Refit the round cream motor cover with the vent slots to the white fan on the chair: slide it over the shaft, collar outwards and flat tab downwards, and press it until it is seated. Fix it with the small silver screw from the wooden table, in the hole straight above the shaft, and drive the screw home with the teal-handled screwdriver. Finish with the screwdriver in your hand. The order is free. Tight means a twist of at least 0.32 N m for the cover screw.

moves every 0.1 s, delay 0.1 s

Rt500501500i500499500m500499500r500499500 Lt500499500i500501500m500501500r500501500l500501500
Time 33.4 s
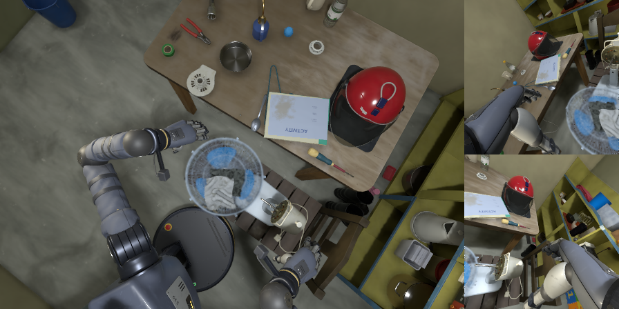C582 R546692206500600500589500545096t515488623i521606624m504606625r487607622l472604602e554656120 L464701290500600500411500455096t515512623i521394624m504394625r487393622l472396602e382705279

R501502501500502500500t500504501i500498501l500499501 L500502504500499500500t500497501i500502501
R501504502501504501500t500511503i500495502m500496501r500496500l500496502 L500505511500498500500t500491502i500505501m500503500r500504500l500503502
R503509504502508501500t500504501i500496501m500495500r500495500l500497502 L499511524500495500500t500496501i500504501m500501500r500504500
R505514505502513502500t500502500i500496500r500495500l500498501 L499517537500492500500m500501500r500501500l500499500
R505518507502516502500t500502499m500496499r500495500l500496502 L499521545500490500500t500499500i500503500m500505500r500505500l500502501
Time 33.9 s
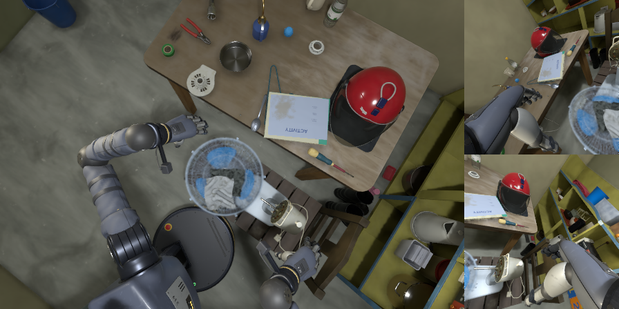C582 R547696207498600502594501534089t515495625i521597627m504601625r488601622l472601604e555657123 L464706299500600500414500449093t515506625i521399625m504396625r488397622l472398604e381706278

R506519508503517502500i500501499m500495500r500494500l500498501 L499522548500490500500t500497500i500504500r500505500l500503502
R506519508504517503500t500504500i500496498m500495500l500494503 L499523549501490500500t500496500i500504500m500505500l500503502
R506519507503517503500t500506500m500494500r500495500l501494503e499506513 L499522549501489500500t500496500i500504500m500505500r500505500l500503501e499494502
R506518507503517502500m500489500r500495500l501493503e498503514 L499522548501489500500t500496500i500504500m500505500r500505500l501504502e501491504
R506518508503517502500t500506500i500494499m500494500r500494500e497501514 L499522549501489500500t500496500i500504500m500506500r500505500e503490506
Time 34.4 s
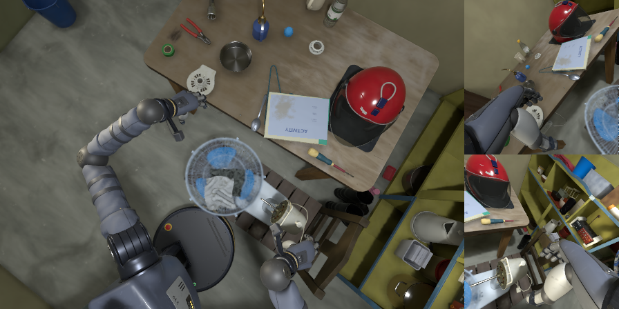C582 R550705211495600508600504507077t515501624i521591626m504594625r488594622l472594607e554661129 L464717322500600499424499435082t515501625i521405626m504403625r488404622l472402606e381705278

R506519508503517503500t500510500i500495500m500489500r500489500l500491501e497503513 L499522549501490499500t500496500i500504500m500505500r500505500l500508503e506488507
R505520508503517503500t500506500i500494500m500494500r500494500l500495501e498507514 L499522549501489500500t500496500i500505500m500506500r500505500l500508503
R505522507503518503500t500511500i500490500m500490500r500489500l500495500 L499522549501489500500t500491500m500505500r500505500l500509502
R505524507503518502500t500506500i500494500m500499500r500495500l500496500 L500523548501490500500t500496500i500504500m500506500r500505500
R505526508503517502500t501518498i500489499m500496499r500494500l500494500 L500525547501490499500t500497500i500504500m500505500r500505500l500505500
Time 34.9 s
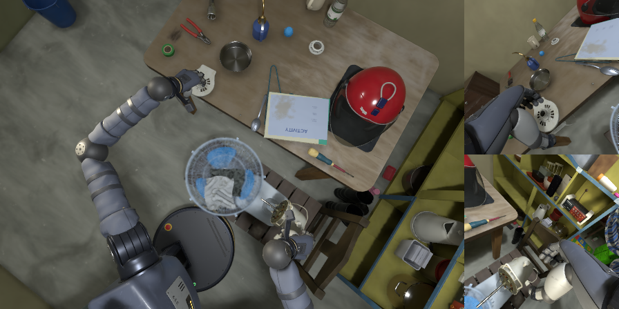C582 R553716216494599516596510475054t515512624i521581625m504581625r488581622l473585609e553664136 L463729348499600499438499422067t515493625i521412626m504411625r488412622l472413609e384697282

R504528510504517502500t500504500i500495500m500495500r500495500l500495500 L500529545501491499500t500497500i500504500m500505500r500505500l500503500
R503533510504517503500t500503500i500495500m500492500r500495500l500496500 L499533541500492500500i500504500m500505500r500505500
R502537510503516503500t499501501i500496501m500496501r500495500l500495500 L499535536501493500500i500505500m500504500e536456515
R501534509502513502500i500496500m500495500r500495500l500495500 L500530529502495499500t500497500e537474513
R499526507502509501500t500502500i500499500m500499500l500495500 L501523519501497499500t500496500e528490508
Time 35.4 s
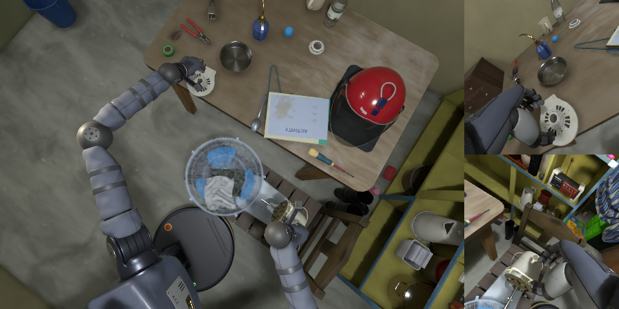C582 R554733221496597523584516448037t515521624i521573626m504574625r488574622l473577609e552674145 L462746370499600499450499414056t515490625i521418626m504419625r488419622l472417609e398677290

R499515503t501512498i500493499m500495499 L501512510t501482498i500508499m500505499e519496506
Rt500501500i501500500m500499500 L500504503t500496500i500503500m500502500
R500500499500500500500t501509498i500495499m500497499 Lt499503500i500499500m500499500
Rt500495500i500502500m500500501
Rt500496500 Li500497500m500498500
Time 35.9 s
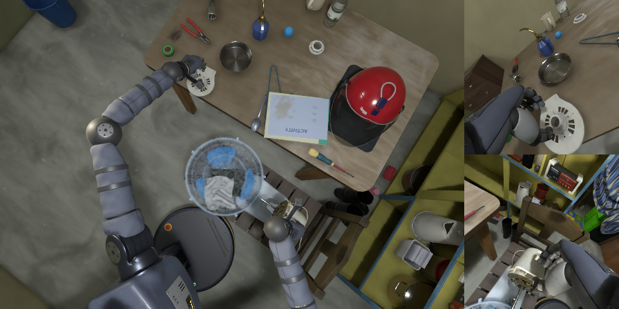C582 R554738223496597524581517443025t516529623i521568625m504570625r488571622l473573609e551679148 L463750373500600500451500413047t515484625i521422625m504421625r488419622l472417609e406674292

Rt499494501m500501500 L500501500
Le496505499
Le496508500
Le496508500
hold
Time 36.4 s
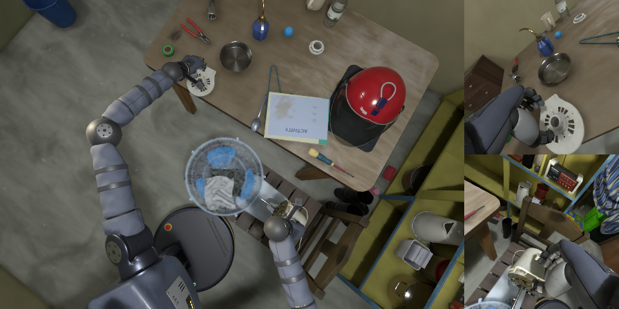C582 R554738223496597524581517443032t515523624i521570625m504571625r488571622l473573609e551679148 L463750373500600500451500413052t515487625i521420625m504419625r488419622l472417609e404677292

Le497505500
hold
hold
hold
L501507499t500499500m500501500r500501500
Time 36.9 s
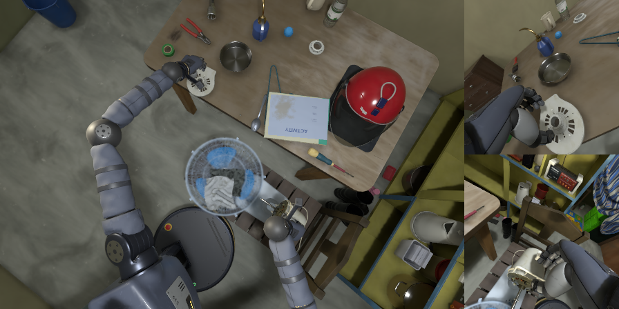C582 R554738223496597524581517443032t515523624i521570625m504571625r488571622l473573609e551679148 L462750374500600500451500413052t515487625i521420625m504419625r488419622l472417609e404678292

L501515497m500500501l500501500
L500522497500499500500i500501500m500501500e509498502
L500525497e514495503
L501522498e515496503
L501517499e515497503
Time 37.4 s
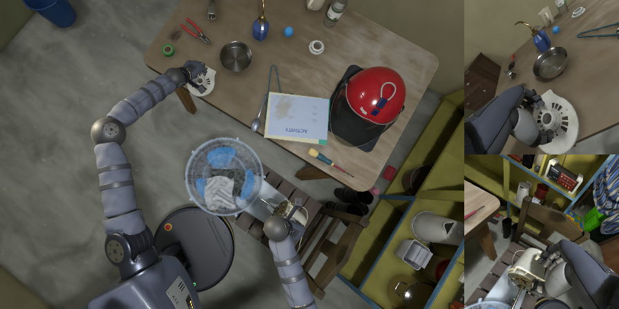C582 R554738223496597524581517443032t515523624i521570625m504571625r488571622l473573609e551679148 L463760372500600500452500412050t515486625i521421625m504420625r488420622l472418609e408677293

L500513500e515495502
L500509500e515494502
L500504500
L500501500
hold
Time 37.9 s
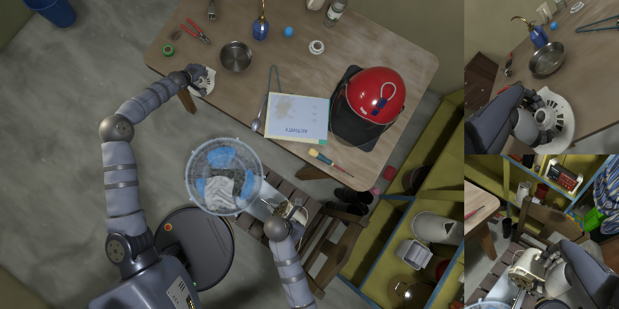C582 R554738223496597524581517443032t515523624i521570625m504571625r488571622l473573609e551679148 L463765372500600500452500412050t515486625i521421625m504420625r488420622l472418609e414675294

Lt500495500i500505500m500505500r500505500l500504500
hold
Lt500495500i500505500m500505500r500505500l500504500
Lt500496500i500505500m500505500r500505500l500504500
Lt500496500i500505500m500505500r500505500l500504500
Lt500496500i500505500m500505500r500505500l500504500
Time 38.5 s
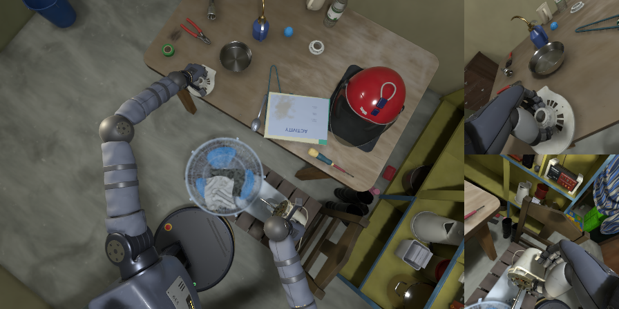C582 R554738223496597524581517443032t515523624i521570625m504571625r488571622l473573609e551679148 L463765372500600500452500412039t515481625i521427625m504426625r488426622l472423609e414675294

Lt500495500i500505500m500505500r500505500l500505500
Lt500499500i500505500m500505500r500505500l500505500
Lt500495499i500502500m500501500r500505500l500507500
Lt501484496i500506498m500502499
Lt502474493i500510497m500504498
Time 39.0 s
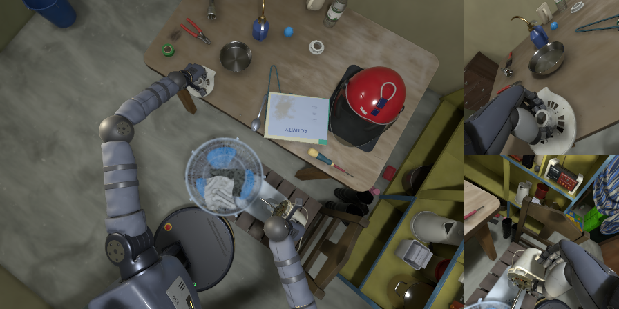C582 R554738223496597524581517443032t515523624i521570625m504571625r488571622l473573609e551679148 L463765372500600500452500412032t515479625i521432626m504432626r488434622l472431609e414675294

Lt502473492i500513496m500507497
Li499515496m500510497r500502500l500502500
hold
hold
L500495500
L500489500
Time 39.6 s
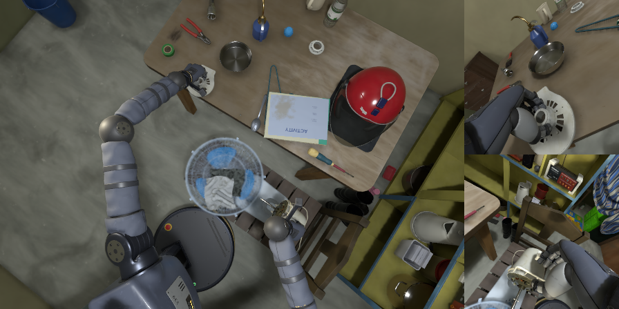C582 R554738223496597524581517443032t515523624i521570625m504571625r488571622l473573609e551679148 L463765372500600500452500412029t515475624i521432625m504430625r488437622l472435609e414675294

L500480500
L499474499
L500476499
L500484500
L500493500
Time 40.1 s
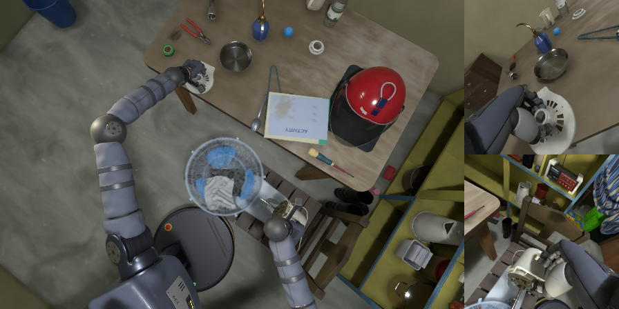C582 R554738223496597524581517443032t515523624i521570625m504571625r488571622l473573609e551679148 L463756372500600500452500412029t515475624i521432626m503430626r488437622l472435609e410671293

hold
hold
hold
hold
hold
R500503500t500503500 L499498496498498500500
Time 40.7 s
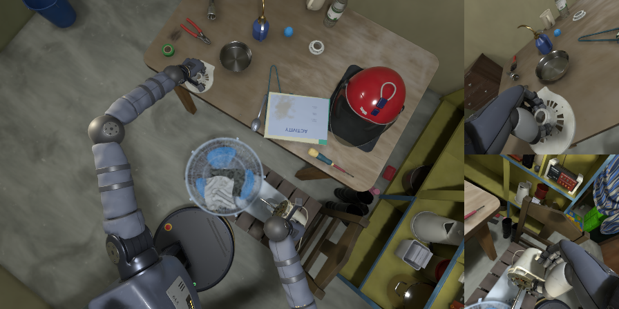C582 R554738223496597524581517443032t515523624i521570625m504571625r488571622l473573609e551679148 L463754372500600500452500412029t515475624i521432626m503430626r488437622l472435609e409671293

R500507501t501508499i500498500m500499500r500499500l500499500 L497496490495496499500
R499511502t500503499i500499500m500499500 L495494483491493498500
R499512502t501508498i500496499m500497499r500498500l500498500 L493492476488490497500
R499513502t500499500i500500501m500501500r500499500l500499500 L493491473487489497500
R499513502t500505500i500498500m500499500r500499500l500499500 L492492472486489497500
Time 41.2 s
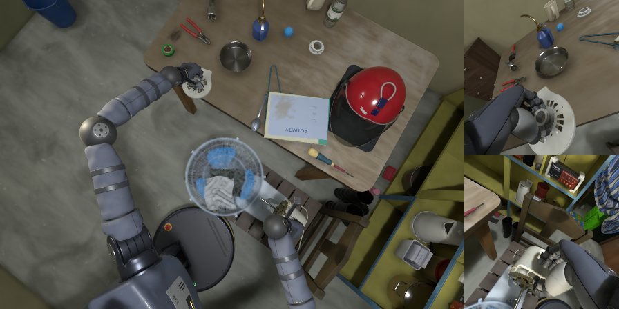C582 R554743224496597524581517443023t516530623i521568625m504569624r488570622l472572609e550681149 L461752364504599486462489408029t515475624i521432626m503430626r488437622l472435609e404669291

R500511502t499497501i500501501m500501501 L493493472485488496500e484495494
R500509501500501500500t500506499i500496499m500497500r500497500l500497500 L494494472485488496500
Rt500497501i500499500m500499500l500497500 L496494473485489497500
Rt501509498i500494499m500498499r500495500l500495500 L497495472485489497500
Rt500498501i500499500m500498500r500497500l500497500 L498497472485488497500
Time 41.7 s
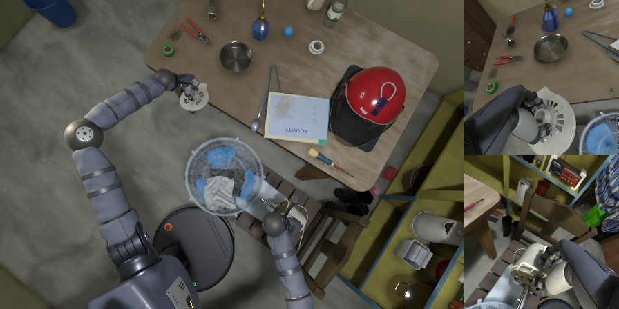C582 R554748224496597524580517443020t515531623i521566625m504568625r488567622l472569609e550684150 L458748348516591463481466408029t515475624i521432626m503430626r488437622l472435609e396666288

R500500500t500501501i500497501m500496501r500495500l500495500 L500498473486488497500
Rt499499502i500498501r500495500l500495500 L501500473486489497500
Ri500496500m500496500r500495500l500495500 L502501473486489497500t501476492m501511496
Rt500504500i500494500m500494500r500495500l500495500 L504502473485488496500
Rt500506500i500494500r500495500l500494500 L505503472485488496500
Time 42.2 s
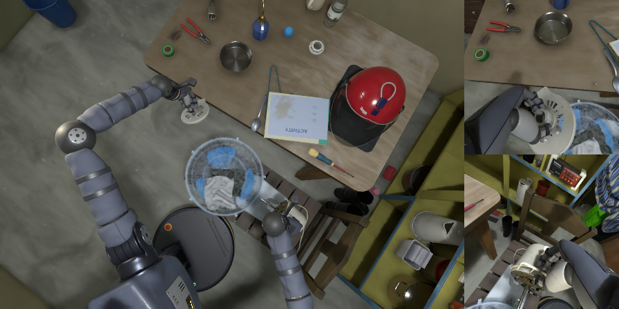C582 R554748224496597524580517443014t515533625i521561625m504563625r488559622l472561609e550684150 L459748333531578446497444417029t515474624i521432626m504430626r488437622l472435609e394661286

Ri500495500m500495500r500495500l500494500 L507504472486489497500
Rt500505500i500494500m500494500r500495500l501494500 L508505472486489497500
Rt500506500i500494500m500495500r500495500 L510505472485489496500e500498499
Rt500501500m500495500 L511506471485488496500e500500500
Rt500509497i500494498m500498499r500495500 L512506469486488497500e499501500
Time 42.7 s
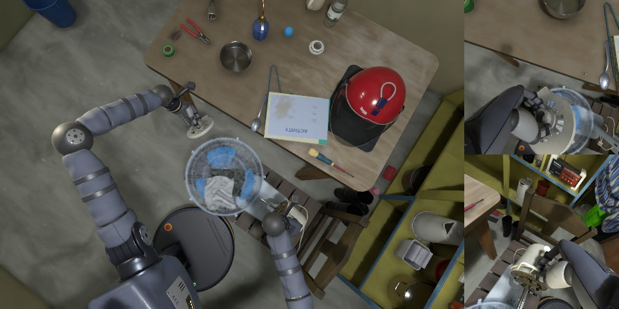C582 R554748224496597524580517443000t515539626i521554627m504554626r488552622l472554610e550684150 L465750316551557435510422439029t515474624i521432626m504430625r488437622l472435609e393660285

Rt503525489i499486494m500495497r500496498l500498499 L515506466486489497500e498502500
Rt505539478i498479489m500492495r501494497l500498499 L518507463486489497500e499502500
Rt506542475i498477488m501491495r501493497l500497499 L522507461486489496500e499505501
Rm501492496r501495498l501497499 L526507458486489496500e502508503
L530506456487490497500e502510504
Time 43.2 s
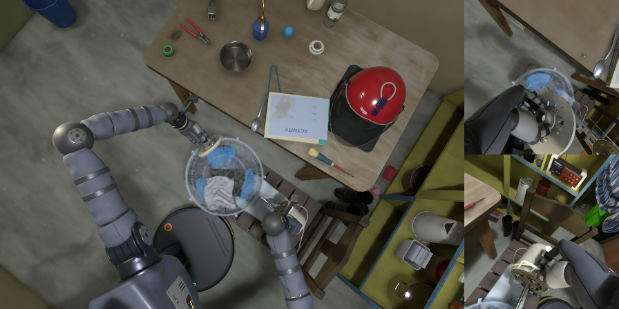C582 R553748225496597524580517443000t515543624i521552625m505550623r487549621l472552609e550684150 L474752299566538435514409461029t515474624i521432626m504430625r488437622l472435609e392661285

Ri498476487r501496498 L533506455489491498500
L534506456491492498500t501477493i499516495
L534507458492494498500
L533507460493495498500
L528506467495496499500
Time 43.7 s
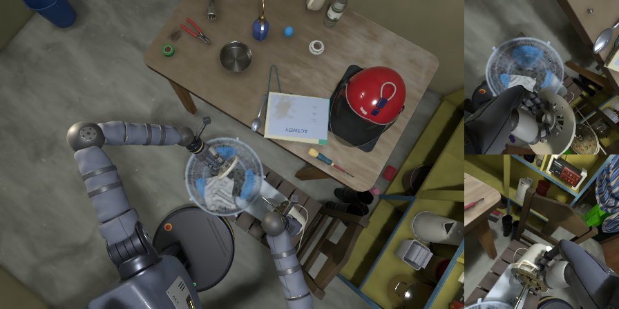C582 R553748225496597524580517443000t516543624i522552625m505550623r488548621l472551609e550684150 L493756276576524440515403480029t515475624i520432625m504430625r488437622l472435609e395671288

L523505474497497499500e485574490
L521504479498497499500e494566488
L526505475498498499500
L530508470498498500500
Rm500495497l502499500 L532508469
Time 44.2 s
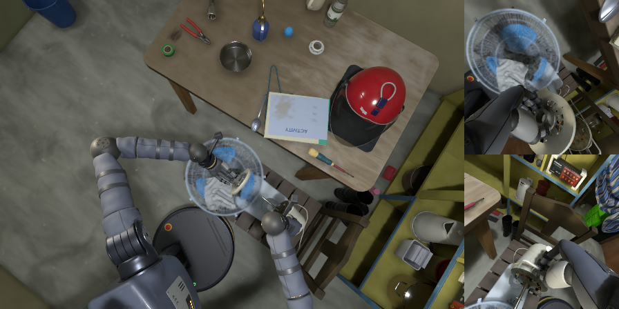C582 R553748225496597524580517443000t516543624i522552625m505550623r488548621l472551609e550684150 L506759262579519442514402487029t515475624i520432625m504430625r488437622l472435609e392704284

L530508471500499500500
L525507475
L519505481
L511503489
L504501496
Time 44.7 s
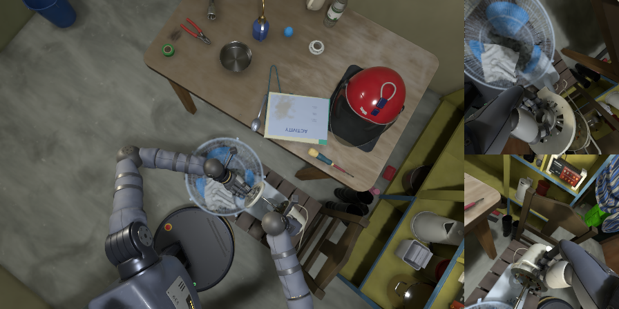C582 R553748225496597524580517443000t516543624i522552625m505550623r488548621l473552609e550684150 L520762249580519443514402487029t515475624i520432625m504430625r488437622l472435609e405726279

hold
hold
L504499500500502500500
L509500501499504500500
L514500500499505500500
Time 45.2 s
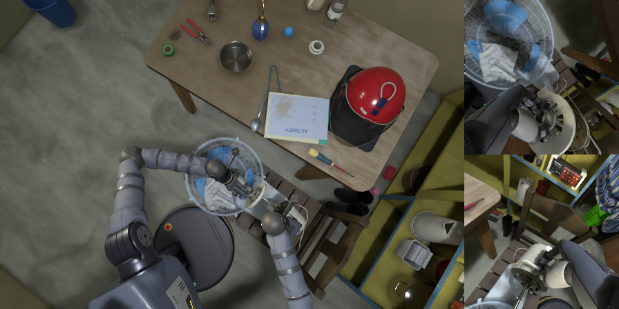C582 R553748225496597524580517443000t516543624i522552625m505550623r488548621l473552609e550684150 L521762249579519442514402487029t515475624i520432625m504430625r488437622l472435609e406726279

Rr501496498l500498499 L517501498499505500500
L518501493499504500500
L517502489
L517503486
L517504485
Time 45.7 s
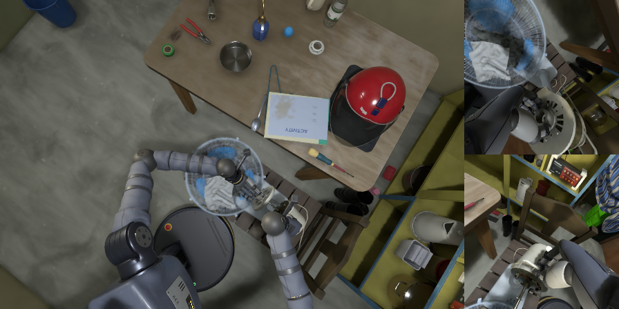C582 R553748225496597524580517443000t516543624i522552625m505550623r488548621l472551609e550684150 L530763245575518436513402488029t515475624i520432625m504430625r488437622l472435609e416731278

L517504485
L517503485
L516503485
Rt504539477m500496498 L516503486
L514503488
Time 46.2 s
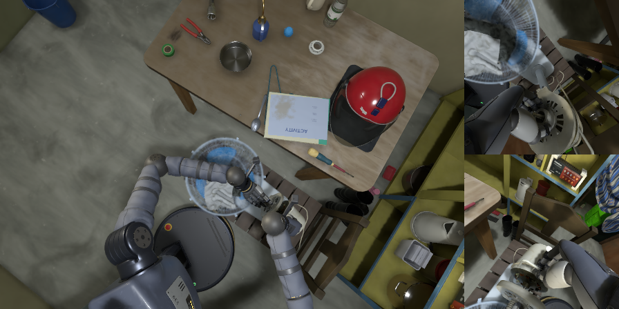C582 R553748225496597524580517443000t516543624i522552625m505550623r488548621l472551609e550684150 L539766238575518437513402488029t515475624i520432625m504430625r488437622l472435609e426737274

L511502490
L506501494
L502500498
hold
hold
Ri497475487l502498499 L500499499
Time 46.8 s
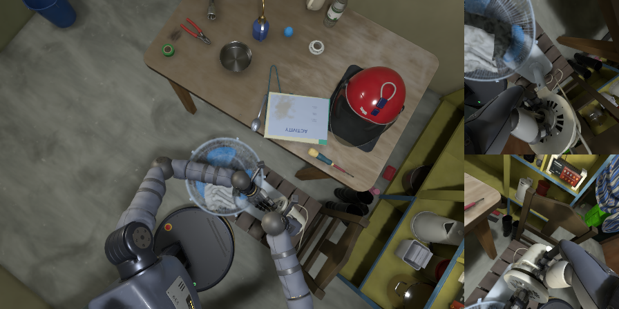C582 R553748225496597524580517443000t516543624i522552625m505550623r488548621l472551609e550684150 L543767234575518437513402488029t515475624i520432625m504430625r488437622l472435609e431740271

L502500498
L503500497
L503501497
L503500497
L503500497
L503500496
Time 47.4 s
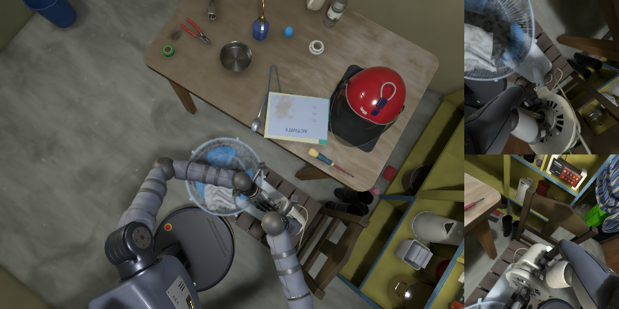C582 R553748225496597524580517443000t516543624i521552626m505550623r488548621l473551609e550684150 L544767233575518437513402488029t515475624i520432625m504430625r488437622l472435609e432740271

L503500496
L504501496
L504501495
Rt504537478i497473486l502498499 L504501495
hold
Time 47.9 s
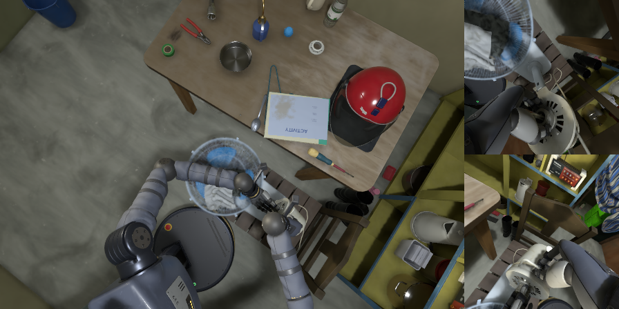C582 R554748224497597524580517443000t516544624i521553626m505551624r488548621l473552609e550684150 L545767233575518437513402488029t515475624i520433625m504431625r488437622l472435609e434741270

Li500514496
hold
Rt504536478i497472485l501499500
L503501495
R498498502
R497497502 L504501494
L505502494
hold
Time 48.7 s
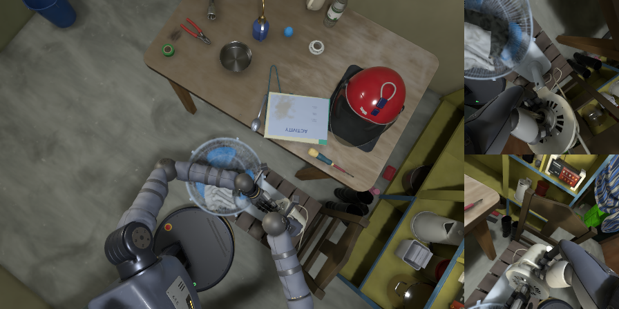C582 R554748224497597524580517442000t516545623i521554626m505551624r488549621l473553609e550684150 L546767232575518437514402488028t515476624i521433625m504431624r488437622l472435609e434741270

R496497503t504535479r501494497l501497499
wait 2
L504501493t503474492i499513497m500507499
R496498503
R496499503 L505501492
R495499504 L506502492
R495500504i497471484 L506502491
R494500505 L506502491
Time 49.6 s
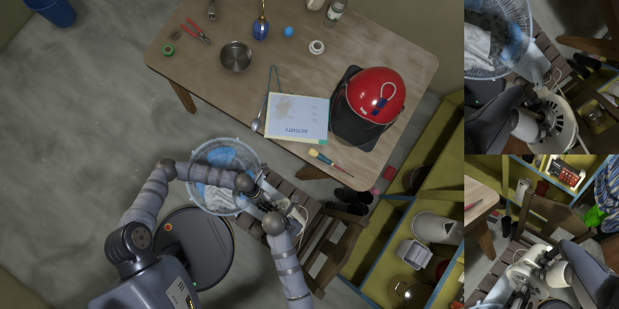C582 R554748224497597523580516442000t516545623i521554626m505551624r488549621l473552609e550684150 L546767233576518437514402487028t515476624i521433625m503431625r488437622l472435609e434741270

R495500504i497470484m500492496l501497499
hold
hold
R497500503 L503502493
R498501502 L500501495
R499501501 L498500497
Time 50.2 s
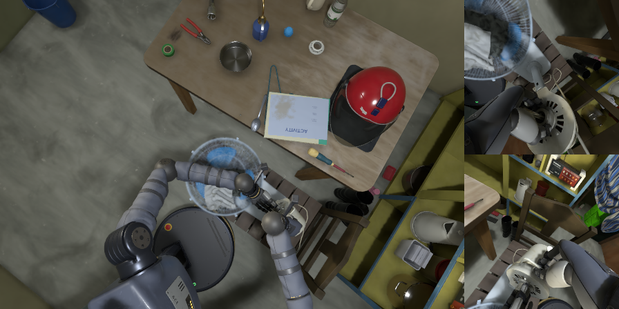C582 R554748224497597524580517443000t516545623i521553626m505550623r488548621l472551609e550684150 L546767233576518437513402487029t515475624i521433625m503431625r488437622l472435609e434741270

R500501500 L497500499t502480495i500510498m501506499
R501500499 L498500499500500500500t500494499i500504499m500502499
Lt500501500i500500499m500500499r500499500l500499500
Rr501497499 L500500498t500503500i499499500m500499500r500497500l500497500
Li499498500m500498500
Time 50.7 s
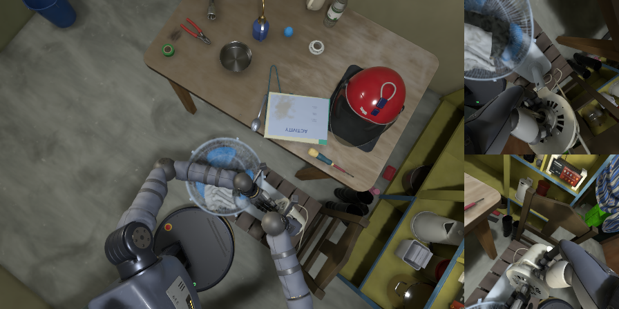C582 R554748225496597524580517443000t516544624i521552626m505549623r488547620l473551609e550684150 L545767233575518437513402487032t515477624i521431625m504429625r488437622l472435609e433741270

Lm500499500
Lt499504500i500496500m500496500r500495500l500495500
Lt499503500i500495500m500498500r500491500l500490500
Lm500498500
Li500499500
Lt500503500i500498500m500497500r500495500l501496500
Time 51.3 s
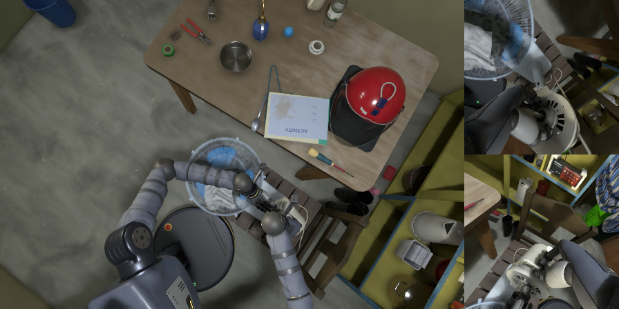C582 R553748225496597524580517443000t516544624i521552626m505549623r489547621l473551609e550684150 L545767233575518437513402488041t515481624i521425626m504426625r488426622l472424609e433741270

hold
hold
Rt503536479m500493496r500497498l502498499
L500500500t500502500i500497500m500497500r500498500l500497500
L496499503
